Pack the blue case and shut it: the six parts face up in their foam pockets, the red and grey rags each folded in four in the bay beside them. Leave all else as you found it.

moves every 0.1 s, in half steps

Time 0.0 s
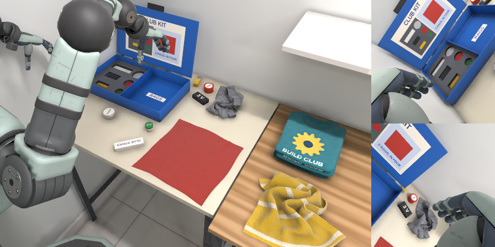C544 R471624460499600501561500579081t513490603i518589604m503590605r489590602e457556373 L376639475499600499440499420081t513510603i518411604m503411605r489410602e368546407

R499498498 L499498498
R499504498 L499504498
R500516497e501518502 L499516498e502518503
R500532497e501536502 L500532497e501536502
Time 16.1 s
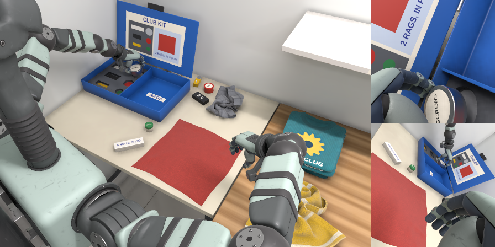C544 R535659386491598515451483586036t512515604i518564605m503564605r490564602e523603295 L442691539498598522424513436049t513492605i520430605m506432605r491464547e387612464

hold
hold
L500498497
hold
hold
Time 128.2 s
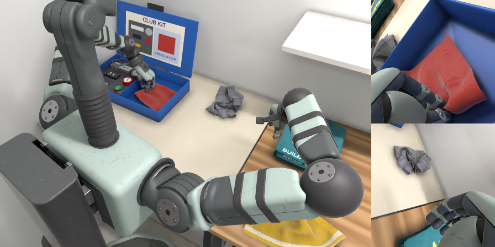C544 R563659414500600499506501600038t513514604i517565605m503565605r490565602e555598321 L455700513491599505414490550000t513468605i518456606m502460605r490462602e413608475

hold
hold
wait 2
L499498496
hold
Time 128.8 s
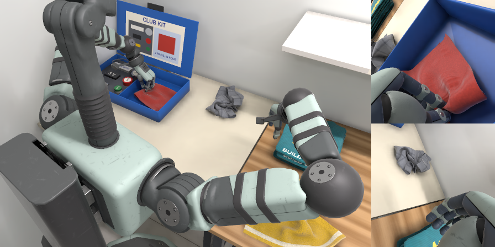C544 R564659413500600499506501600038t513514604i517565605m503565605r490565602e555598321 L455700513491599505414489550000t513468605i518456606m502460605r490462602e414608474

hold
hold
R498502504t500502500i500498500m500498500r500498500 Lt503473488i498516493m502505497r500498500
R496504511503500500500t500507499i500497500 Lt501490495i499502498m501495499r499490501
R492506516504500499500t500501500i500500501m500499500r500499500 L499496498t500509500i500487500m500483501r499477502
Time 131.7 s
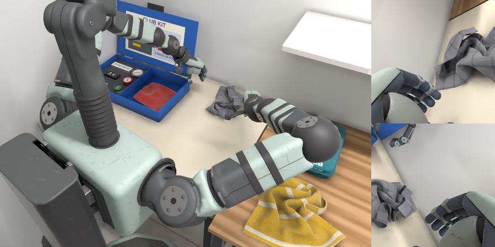C544 R551678458503593536508463593034t513516604i517563605m503563605r490563602e561608355 L510681504501600503407502462034t513484604i518437605m503437605r489437602e435594462

R488512527507502499500 L575516530501462494500
R490510523507500499500 L573516532501462494500
R494506518 L569514530501464494500
R494504512504500499500 L556512522501470494500
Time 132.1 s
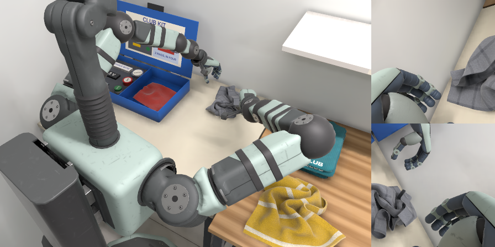C544 R549680463504591540508459591034t513516604i517563605m503563605r490563602e561611360 L525685510503600504421505439034t513484604i518437605m503437605r489437602e450603461

R495502509 L540508515502478496500
R495502504503500500500 L519502508
L504498502502496499500
L497498500
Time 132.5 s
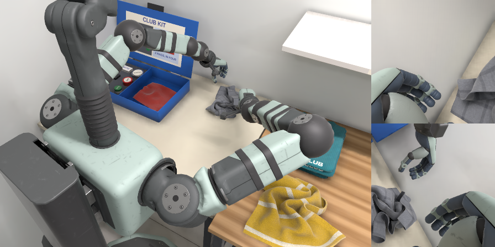C544 R549681464504591542508458590034t513516604i517563605m503563605r490563602e561612361 L531686513505600505428507431034t513484604i518437605m503437605r489437602e456608459

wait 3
R499498498
hold
hold
R499502506506498498500t500496500i500504500m500504500r500504500
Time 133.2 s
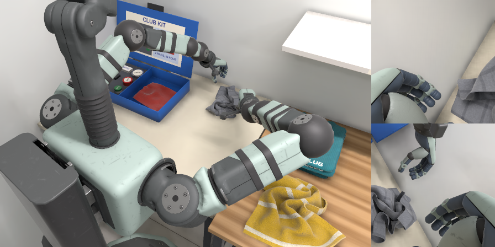C544 R549680464504591542508458590034t513516604i517563605m503563605r490563602e561612361 L531686513505600505428507431034t513484604i518437605m503437605r489437602e456608459

R501508517513494494500
R501516527521490491500
R502518534525488490500
R503520536528488491500
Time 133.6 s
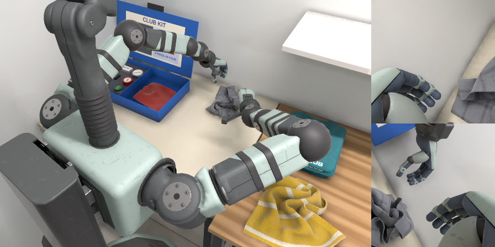C544 R549683470505584554500446584041t513513604i517566605m503567605r490567602e563619364 L531686513505600505428507431034t513484604i518437605m503437605r489437602e456608459

R504520538530488489500
R502520534528488491500
R501520530524490491500
R497522528516494495500
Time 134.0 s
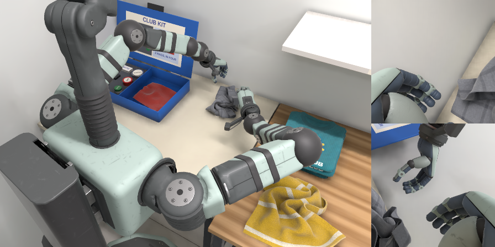C544 R550687478506572569490431572042t513512604i517566605m503567605r490567602e563631370 L531686513505600505428507431034t513484604i518437605m503437605r489437602e456608459

R492526529
R491524527
R493524523
R494514512
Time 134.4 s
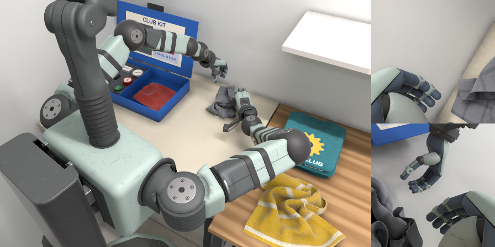C544 R549693483505570572488429570042t513512604i517566605m503567605r490567602e561637376 L531686513505600505428507431034t513484604i518437605m503437605r489437602e456608459

hold
R499498498
hold
hold
R497504505
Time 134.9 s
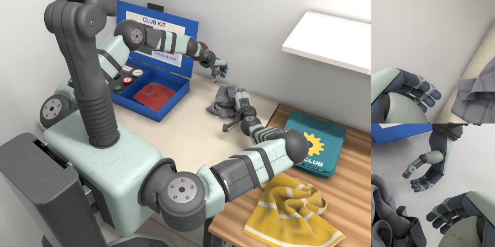C544 R549693484505570572488429570042t513512604i517566605m503567605r490567602e560638377 L531686513505600505428507431034t513484604i518437605m503437605r489437602e456608459

R496508514
R495508517
R495504517
R496502511
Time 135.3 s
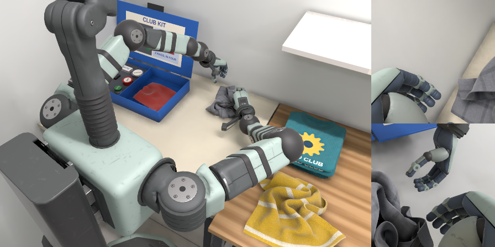C544 R548695488505570572488429570042t513512604i517567605m503567605r490567602e559640379 L531686513505600505428507431034t513484604i518437605m503437605r489437602e456608459

R498500507
R497498502
hold
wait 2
R501498494t500504500i500496500m500497500r500497500
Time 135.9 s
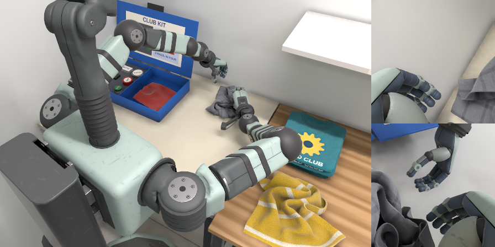C544 R548695489505570572488429570042t513512604i517566605m503567605r490567602e558640380 L531686513505600505428507431034t513484604i518437605m503437605r489437602e456608459

R503498490t500506500i500495500m500495500r500495500
R501496489i500495500
R500496490t500504500i500494500m500495500r500495500
R499496493t500503500i500494500m500495500r500495500
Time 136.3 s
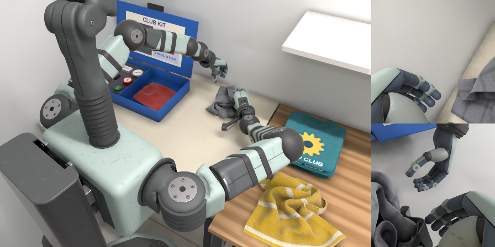C544 R548695487505570572488429570030t513518604i517560605m503561605r490561602e559640379 L531686513505600505428507431034t513484604i518437605m503437605r489437602e456608459

R498494494t500503500i500494500m500495500r500495500
R499492496t500503500i500494500m500495500r500495500
R499494496t500503500i500494500m500495500r500495500
R499496496t500504500i500494500m500495500r500495500
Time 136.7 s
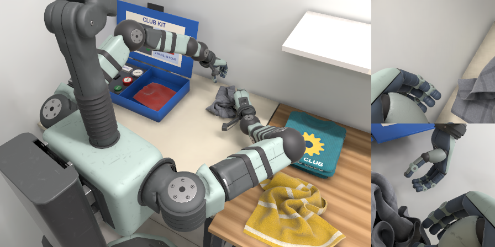C544 R548694486505570572488429570020t513521604i517553606m503555605r490555602e559639378 L531686513505600505428507431034t513484604i518437605m503437605r489437602e456608459

R499498496i500494500m500495500r500495500
R499498496t500504500i500494500m500495500r500495500
Rt500504500i500494500m500495500r500495500
Rt500504500i500493499m500495500r500495500
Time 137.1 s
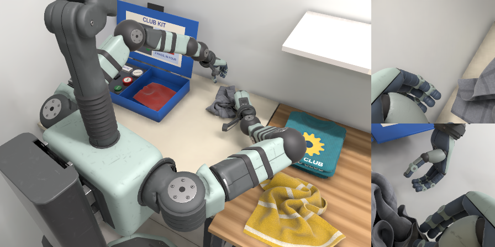C544 R548694486505570572488429570009t513526604i517546606m503549605r490549602e560639378 L531686513505600505428507431034t513484604i518437605m503437605r489437602e456608459

Rt500504500i500493498m500495500r500495500
Rt500504500i500494498m500495500r500495500
Rt500504500m500495500r500495500
Rt500505500m500495500r500495500
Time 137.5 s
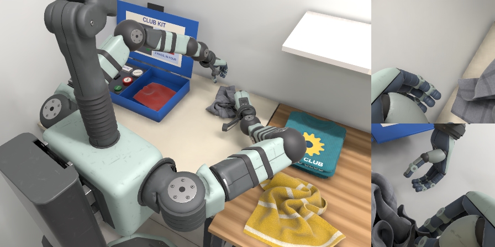C544 R548694486505570572488429570000t513529605i518540605m503543605r490543602e560639378 L531686513505600505428507431034t513484604i518437605m503437605r489437602e456608459

Rt500506500m500495500r500495500
Rt500507500
Rt500508499
Rt501510497m500496498
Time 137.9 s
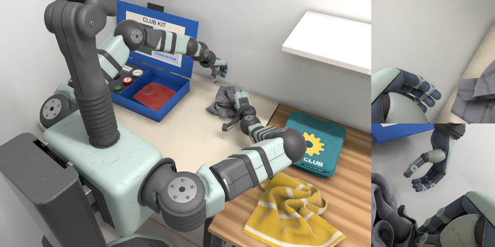C544 R548694486505570572488429570000t512531606i518541605m503540606r490538602e560639378 L531686513505600505428507431034t513484604i518437605m503437605r489437602e456608459

Rt502521492i499491496m501493496
Rt504530485i498485493m501490494
Rt504531484i497484492
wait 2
R499498496e503508498 L502506503503496498500m500501500
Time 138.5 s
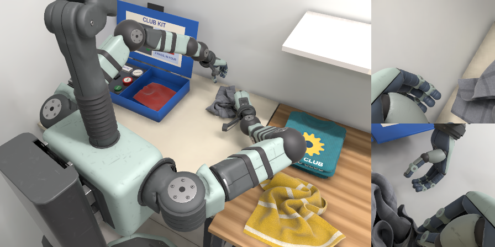C544 R548694486505570572488429570000t513533605i519541605m505540606r490538602e559639378 L531686513505600505428507431034t513484604i518437605m503437605r489437602e456608459

R501498494 L506514508506492495500t500496500i500504500m500504500r500504500
R502498496 L511524511508488494500t500493500i500507500m500508500r500507500
R503498495 L515532513510484490500t500493500i500510500m500505500r500507500
R503498495 L517536515511482489500t500496500i500505500m500505500
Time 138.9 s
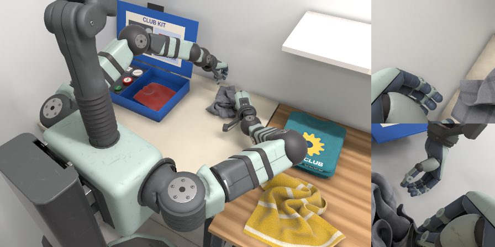C544 R549694485505570572488429570000t513533605i519541605m505540606r490538602e560639377 L534691515509599511435514426022t513478604i518444605m503443605r489443602e459612459

R503498495 L515534513511482491500t500497500i500504500m500504500r500504500
R502498496 L510530510509486493500t500497500m500504500
R502498496 L505526506506492495500t500495499i500504499m500502499
R501498494 L501526504503496498500t499500500i500501500m500501500
